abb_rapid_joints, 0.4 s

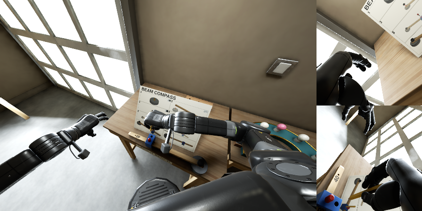R joints 38 44 -58 140 26 -69 28, 354 -61 188, 30 6 -95, 63 73 24, 4, tips 15 37 124, 23 56 124, 6 57 125, -10 42 58, -21 41 53. L joints 29 66 -49 127 28 -36 25, 441 201 170, 44 -5 -89, -67 64 -37, 84, tips 15 3 124, 24 -97 126, 7 -97 125, -10 -40 66, -21 -39 60. Torso joints 385. Base. Head -15 47. Camera 68 -20 656, 66 -18 -73, -26 -97 0
T_ROB_R: MoveAbsJ [37.7,44.3,-57.7,139.6,26.0,-69.4,27.8], vmax, fine, tool0;
T_ROB_R: g_MoveTo 4.3;
T_ROB_R: Set_thumb [14.6,37.0,124.0];
T_ROB_R: Set_index [22.8,55.6,124.2];
T_ROB_R: Set_middle [6.0,57.0,125.3];
T_ROB_R: Set_ring [-9.7,42.1,58.1];
T_ROB_R: Set_little [-21.3,41.0,52.8];
T_ROB_L: MoveAbsJ [29.3,66.0,-49.0,126.5,27.7,-36.1,24.6], vmax, fine, tool0;
T_ROB_L: g_MoveTo 84.5;
T_ROB_L: Set_thumb [14.9,3.0,124.3];
T_ROB_L: Set_index [24.0,-96.5,125.6];
T_ROB_L: Set_middle [6.6,-96.6,125.3];
T_ROB_L: Set_ring [-9.8,-39.9,65.9];
T_ROB_L: Set_little [-21.4,-38.6,59.6];
Set_torso [384.5];
Set_base [0.0,0.0,0.0];
Set_head [-15.0,47.1];

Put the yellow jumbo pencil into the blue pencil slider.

T_ROB_R: MoveAbsJ [33.9,43.7,-60.3,137.7,19.4,-66.4,26.8], vmax, fine, tool0;
T_ROB_R: g_MoveTo 0.0;
T_ROB_R: Set_thumb [13.9,48.4,120.5];
T_ROB_R: Set_index [22.8,52.1,123.2];
T_ROB_R: Set_middle [6.0,48.6,121.3];
T_ROB_R: Set_ring [-10.2,42.8,56.4];
T_ROB_R: Set_little [-21.5,41.6,51.3];
T_ROB_L: MoveAbsJ [29.2,66.0,-49.0,126.5,27.7,-36.1,24.6], vmax, fine, tool0;
T_ROB_L: g_MoveTo 84.6;
T_ROB_L: Set_thumb [14.9,2.9,124.3];
T_ROB_L: Set_index [24.0,-96.6,125.6];
T_ROB_L: Set_middle [6.6,-96.7,125.3];
T_ROB_L: Set_ring [-9.9,-39.8,65.9];
T_ROB_L: Set_little [-21.0,-39.1,59.3];
Set_head [-14.9,47.1];
